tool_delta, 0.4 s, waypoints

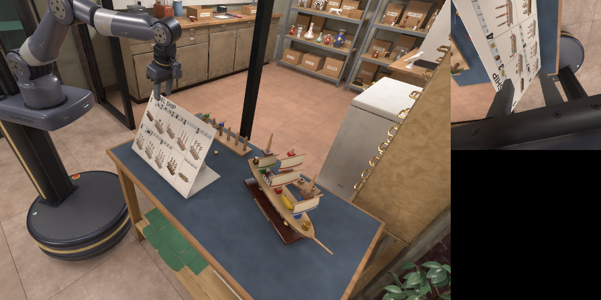R -195 391 795, -17 97 16, -60 3 -80, 40. Base. Camera 1506, 5 62 78, 100 -8 0

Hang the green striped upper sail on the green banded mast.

R484374554496528506500
